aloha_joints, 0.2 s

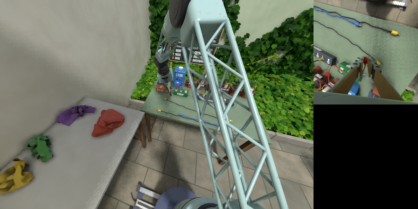R joints -31 50 88 -24 47 35, 828 353 126, 13 -27 -95, -20 94 -29, 14. Torso joints 152. Base. Camera 56 235 782, 65 22 -73, 31 -95 0
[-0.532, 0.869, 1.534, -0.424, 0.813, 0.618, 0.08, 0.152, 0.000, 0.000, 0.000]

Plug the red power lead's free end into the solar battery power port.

[-0.591, 0.849, 1.573, -0.506, 0.714, 0.848, 0.00, 0.152, 0.000, 0.000, 0.000]
